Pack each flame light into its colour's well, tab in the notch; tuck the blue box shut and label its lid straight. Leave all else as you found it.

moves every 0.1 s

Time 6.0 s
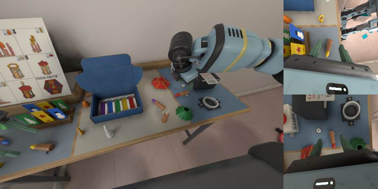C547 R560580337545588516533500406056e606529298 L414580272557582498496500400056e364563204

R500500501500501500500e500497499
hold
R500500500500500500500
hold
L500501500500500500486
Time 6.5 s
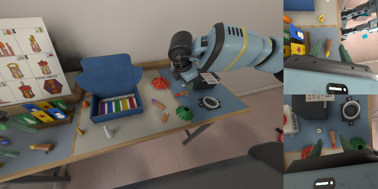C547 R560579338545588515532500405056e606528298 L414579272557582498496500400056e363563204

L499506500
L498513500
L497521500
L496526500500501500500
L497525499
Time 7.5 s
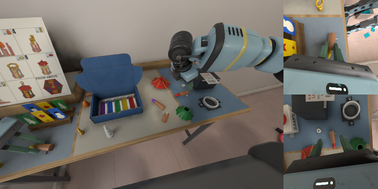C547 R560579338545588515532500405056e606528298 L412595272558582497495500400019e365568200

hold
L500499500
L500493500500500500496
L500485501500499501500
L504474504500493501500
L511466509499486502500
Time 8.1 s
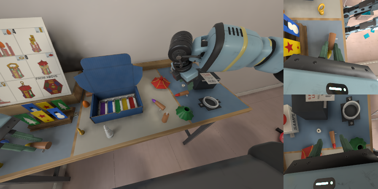C547 R560579338545588515532500405056e606528298 L413588272557582500500500400018e364565201

L521466516498478503500
L529471524498470504500
L536480530498467503500
L541487534498467502500
L543493535499468502500
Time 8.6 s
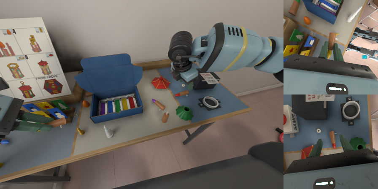C547 R560579338545588515532500405056e606528298 L430575286545586524551497414018e366566219

L543496534499468501500
L544497533500468501500
L544497532500468501500e536501564
L544498531501468500500e536487559
L543499530502467501500e536474556
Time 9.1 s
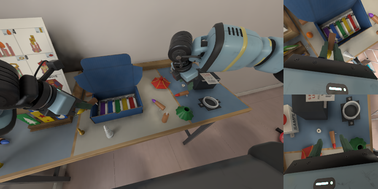C547 R560579338545588515532500405056e606528298 L454573304522587544591498458018e383567253

L543502529503467501500e540468552
L543505528504468500500e544468546
L541511526505471500500e547468539
L537516524505474501500e547471532
L527520519505481500500e537476521
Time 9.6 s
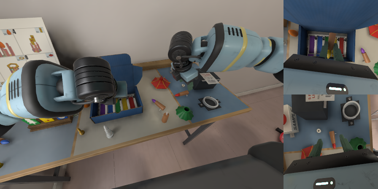C547 R560579338545588515532500405056e606528298 L477578319492583555599501514018e408550277

L516523512503488500500e521484511
L506520505501494499500e509495504
L502514501
L500508500
L499504500
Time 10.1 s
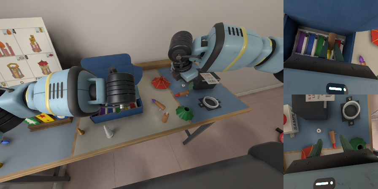C547 R560579338545588515532500405056e606528298 L482586322486582556597500525018e414547280

hold
hold
hold
R500506499500500500486e499498500 L500507496
R499514499e498495500 L500513493
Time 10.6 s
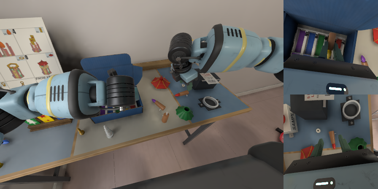C547 R560581337545588515532500405043e606528298 L482589321486582556597500525018e414548280

R499521499500501500500e495492501 L500512495
R499526499e495498502 L500509499
R499525499500501501500e498505502 L499505503
R500521499 L499503505
R500513500 L499502503
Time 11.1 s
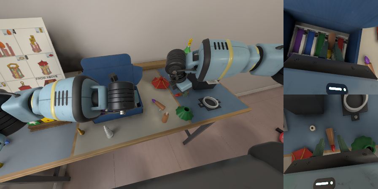C547 R559594337544588515531500405042e604529299 L482592321486582556597500525018e414550280

R500509500500500500473 L500504499500500500510
L500502499500500500506
R500501500
hold
L500501500
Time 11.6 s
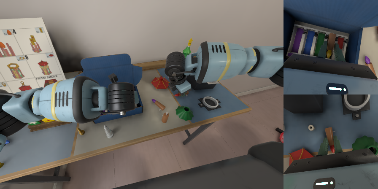C547 R559595337544588515531500405019e604530300 L482593321486582556597500525024e414550280

R500494500 L500496500
R499486500500499500495 L500488499
R495476499500496500500 L498477498
R490468498500491500500 L494471497500499500532e495478500
R477467496500482501500 L481474493499495499500e485469495
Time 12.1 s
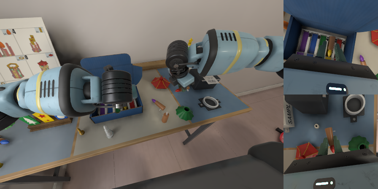C547 R556583336542589519541500409019e604525299 L479582320485582555597500526035e412544280

R466471493500473501500 L467480487498491498500e474469488
R456480491500469501500 L456486482498488497500e466471481
R451489490500469501500 L451490480497487497500e461481476
R449494490500471500500 L450491480497486497500e463484473
R448497489500472500500 L450492479498485497500e464485470
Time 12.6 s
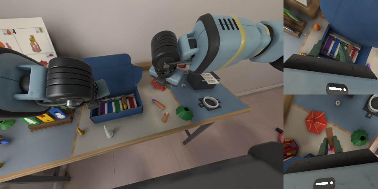C547 R530575332525589539583501445019e594519301 L455576310478585548587496548056e394531269

R448498487500472500500e470495507 L449493479498485497500e464491468
R449497487500473500500e470493505 L450494479497485497500e466497466
R448496487500472500500 L450493480498485498500e468498463
R449500487500471500500 L449493480498485498500
R452509490501470500500 L449492481498485498500
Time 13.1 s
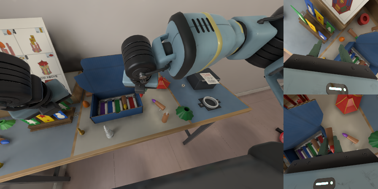C547 R501575325502589546600500497019e578517304 L426572299470588537570494571056e375529249

R458518493501471500500 L449493481497485498500
R472524496500479501500 L450493482498486498500
R486526499500488501500 L450494482498486498500
R495520500500495501500 L449496481498485498500
R499513500 L449499481497485498500e489505460
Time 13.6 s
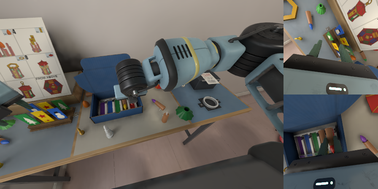C547 R490586324488588545597500525019e572525307 L398569288465591524547495588056e364533225

R500506500500500500500 L450504481497485498500e492505463
R500503500 L452510482497484499500e493508466
L454518482497483499500e496509471
L458523483497484499500
L469520487498488500500
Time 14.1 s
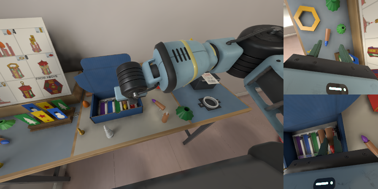C547 R490588324488588545597500525019e572526307 L373577279463593508519499598056e361537207

L482514492499492500500
L491507496
L496503499500498500500
hold
hold
hold
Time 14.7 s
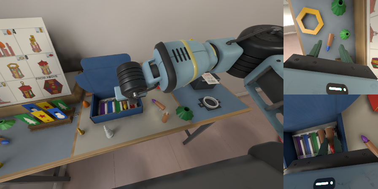C547 R490588324489588545597500524019e572526307 L369580277463593505513500599056e360538204

R501505501 L500506500500501500486
R501511503 L499514500
R500512502 L497522500
R500509501e499501500 L496527500
R499505502 L497525500
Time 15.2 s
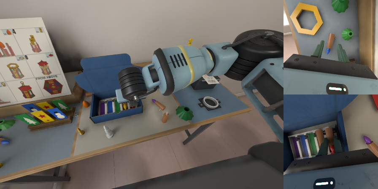C547 R491592324489588545597500524019e572528307 L368589277463593505514500599042e360540203

R499502504 L498521500500501500500
R500502503 L499514500
R500503501500500500510 L500508500500500500473
R500503500500500500506 L500504500
hold
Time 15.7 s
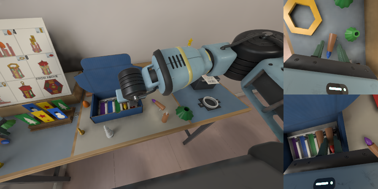C547 R490593326489588546597500525018e572528308 L368596277463593505514500599042e360541203

hold
hold
hold
hold
hold
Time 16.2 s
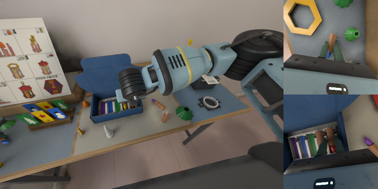C547 R490593326489588546597500525025e572528308 L368596277463593505514500599019e360541203

R500502500 L500499500
R500497500 L500493500500500500495
R500489500 L501486501
R501478500 L506476502500503500500
R505472498499499499531 L512467503500506501500
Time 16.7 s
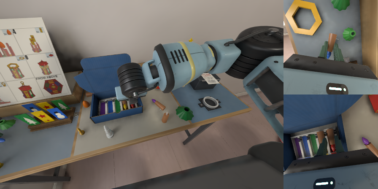C547 R491588325488588545597500525025e572526307 L369590278463593506516500599019e360540203

R516474495494494497500 L522463506501510501500
R528480493490489494500 L532463509501514501500
R539491492485485491500 L539466512500516501500
R547499493480481489500 L542471515500516501500
R550503494478479488500e532505493 L544477517500516502500e506484533
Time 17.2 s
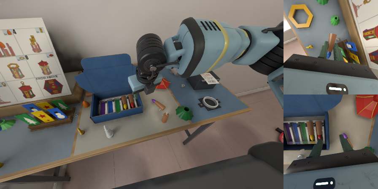C547 R507579322493597521589496546056e588523304 L386571283464592517541499591019e361536214

R548504494479480488500e525504494 L547482519500517502500e509482537
R537503495484484490500e515504496 L548488520500517501500e511485539
R524502497489490493500e509505498 L549494521499516500500
R513501499494495496500e503501499 L549498522499516500500
R506501500 L549502522500516500500
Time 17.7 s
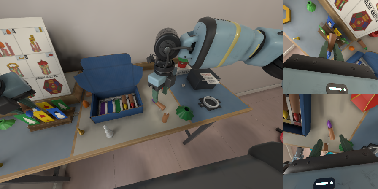C547 R525580319506600494574500568056e596524302 L413565294469591527567501574019e368528236

R502500500500499500500 L550505522500516500500
L550508522499517500500e524496539
L549512522499517500500e525498536
L547514521499516499500e526501533
L547517521499515498500
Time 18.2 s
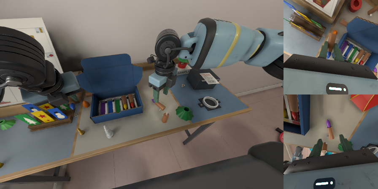C547 R525581319506600494573500568056e596524302 L441570306479592533587502550019e382527257

L547518521499515498500
L544521520500515499500
L540522519500513499500
L529523514500509499500
L516523508500506499500
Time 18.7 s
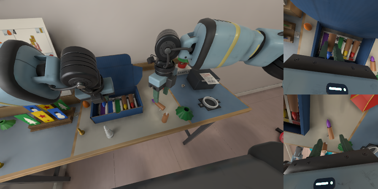C547 R525581319506600494573500568056e596524302 L463582316489593536596501527019e397533271

L506519503e503508503
L502512500e501503501
L500506500
hold
L499501500
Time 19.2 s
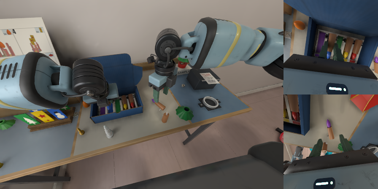C547 R525581319506600494573500568056e596524302 L465588317491593536597500525019e398536272

hold
hold
hold
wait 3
L500506499
L501512499500499500500
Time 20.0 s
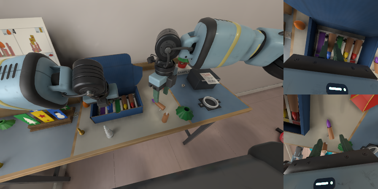C547 R525581319506600494573500568056e596524302 L465589316491593536597500525019e397536272

L501512499
L500508500
L499505502
L499503505
L499504504
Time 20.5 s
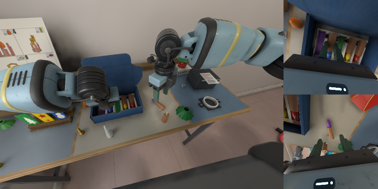C547 R525581319506600494573500568056e597524302 L465593317490593536597500526019e398539272

L500502501500500500510
L500501499500500500505
hold
hold
L500500500
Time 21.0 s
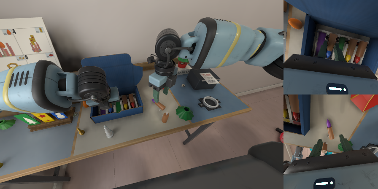C547 R525581319506600494573500568056e596524302 L465593317490593536597500526024e398539272

L500495500
L500487500
L500475500
L498465499500502502512
L494457498499506505500e500472497
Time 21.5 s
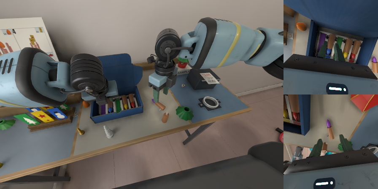C547 R525581319506600494573500568056e597524302 L464583317490593536597501524025e398534272

L488453496497511509500e499468494
L479452495495517512500e493470489
L470455494492522513500
L462461497487526513500
L459467503484530512500e489476482
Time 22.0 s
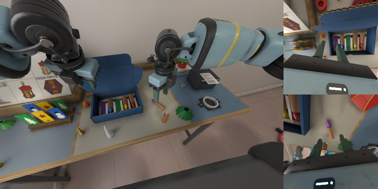C547 R525581319506600494573500568056e596524302 L451558315482594530597522488036e393519265

L462471512482531509500e494480487
L468474519482531506500e504487498
L478481526482530503500
L486486531482528501500e525490515
L491492531483526499500e531489518
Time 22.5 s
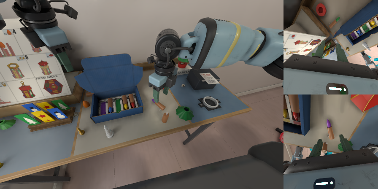C547 R525581319506600494573500568056e597524302 L436546327484599507570516431036e398511265

L496501529485523496500e532494518
L500511527486521494500e535503521
L501522524487519493500e534511522
L502537517488517492500e526519520
L502548510489514492508e517527516
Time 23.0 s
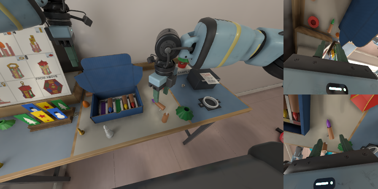C547 R525581319506600494573500568056e596524302 L435555340495599484538487409036e415514276

L503550505492509493500e508528511
L505546502496505496500
L506542499
L506536499
L505525500
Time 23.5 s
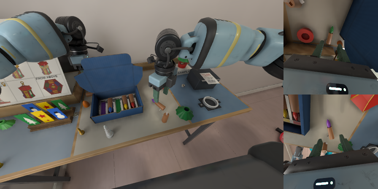C547 R525581319506600494573500568056e597524302 L438579341500597476529478407044e416527280

L504515500
L502507500
L500503500
hold
hold
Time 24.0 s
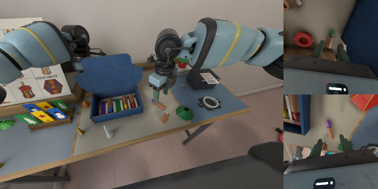C547 R525581319506600494573500568056e597524302 L439584341500597477529478407044e416529280

hold
L500504499500500500486
L500510497
L500518495
L499522494500501500500
L499520495
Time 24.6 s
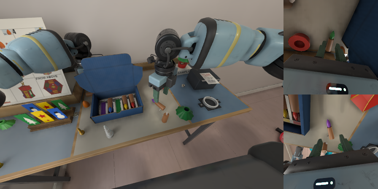C547 R525581319506600494573500568056e596524302 L439591339499597477528478407030e413532279

L500516497
L500512498
L500507498500500499485
L500503499
L500501500500500500500
